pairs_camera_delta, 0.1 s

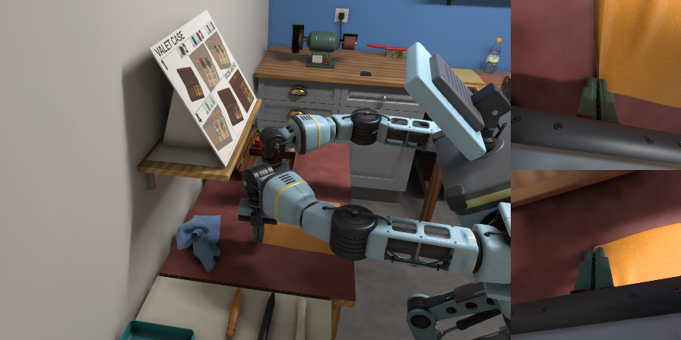R 53 82 1413, 0 85 53, 98 10 -16, 2. L 10 201 1217, 0 86 51, 98 9 -16, 2. Base. Camera 818, 2 -85 -52

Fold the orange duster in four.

R: position x=+9 y=-17 z=-12 rotation rx=+1.1 ry=-3.1 rz=+5.1 grip=-2 | L: position x=+8 y=-17 z=-12 rotation rx=+1.0 ry=-3.3 rz=+5.5 grip=-2 | base forward=+0 left=+0 turn_left=+0.0
